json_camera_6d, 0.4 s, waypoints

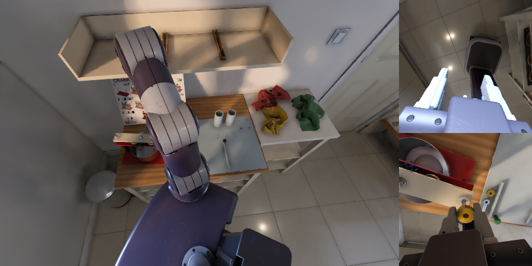R -169 0 794, 1 53 85, 88 -40 24, 29. L -393 466 424, 0 53 85, 40 -78 49, 60. Base. Head -67 58. Camera 899, 0 -53 -85
{"right": {"position": [-0.169, 0.000, 0.794], "rotation": [-0.468, -0.749, 0.469, 0.884, -0.402, 0.240], "gripper": 0.029}, "left": {"position": [-0.393, 0.466, 0.424], "rotation": [-0.917, -0.338, 0.212, 0.399, -0.778, 0.485], "gripper": 0.060}, "base": [0.000, 0.000, 0.000], "head": [-1.161, 1.013]}

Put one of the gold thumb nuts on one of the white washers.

{"right": {"position": [-0.172, 0.006, 0.802], "rotation": [-0.469, -0.748, 0.470, 0.883, -0.400, 0.245], "gripper": 0.000}, "left": {"position": [-0.392, 0.464, 0.424], "rotation": [-0.917, -0.338, 0.211, 0.399, -0.779, 0.485], "gripper": 0.060}, "base": [-0.001, 0.000, 0.000], "head": [-1.143, 1.011]}
